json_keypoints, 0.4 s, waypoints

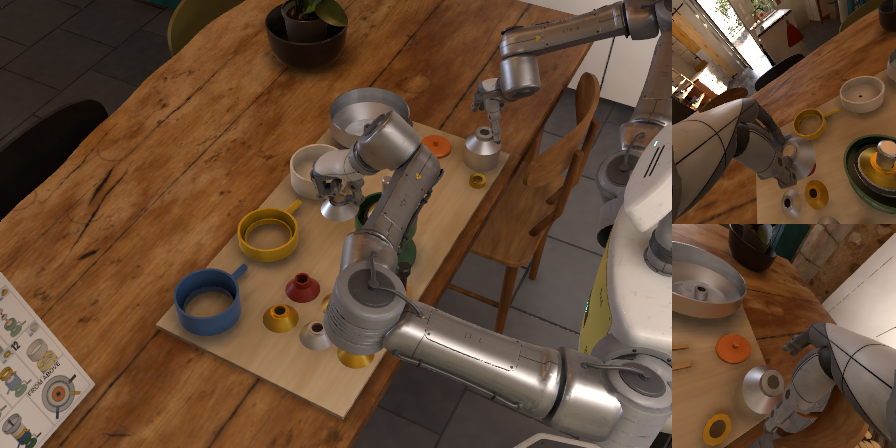R 375 -645 129, 0 0 -100, 42 -91 0, 104, tips 9 -11 133, 25 111 135, 7 113 135, -11 44 72. L 608 -174 274, -1 -5 -100, -99 17 0, 11, tips 16 -31 123, 18 -70 124, 7 -48 70, -11 -46 62. Base. Camera 314 924 1396, 18 -67 -72, -97 -25 -1
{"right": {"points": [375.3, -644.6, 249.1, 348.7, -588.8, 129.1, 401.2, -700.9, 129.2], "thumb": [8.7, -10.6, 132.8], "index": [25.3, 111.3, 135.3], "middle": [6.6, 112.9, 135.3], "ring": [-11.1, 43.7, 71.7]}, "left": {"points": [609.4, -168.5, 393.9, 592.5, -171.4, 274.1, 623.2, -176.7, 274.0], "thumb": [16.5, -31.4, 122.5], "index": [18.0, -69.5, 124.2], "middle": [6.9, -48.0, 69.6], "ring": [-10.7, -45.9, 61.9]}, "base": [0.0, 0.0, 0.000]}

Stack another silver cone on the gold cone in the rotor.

{"right": {"points": [375.4, -644.0, 249.4, 348.7, -588.1, 129.4, 401.2, -700.1, 129.3], "thumb": [9.2, -9.8, 132.9], "index": [24.8, 112.9, 134.3], "middle": [6.3, 113.0, 135.0], "ring": [-11.1, 43.7, 71.8]}, "left": {"points": [558.3, -249.7, 392.7, 546.7, -254.2, 272.9, 566.4, -257.7, 272.8], "thumb": [16.5, -35.5, 121.2], "index": [18.4, -64.8, 122.6], "middle": [6.9, -48.0, 68.6], "ring": [-10.6, -46.0, 60.8]}, "base": [-0.7, 0.4, 0.000]}
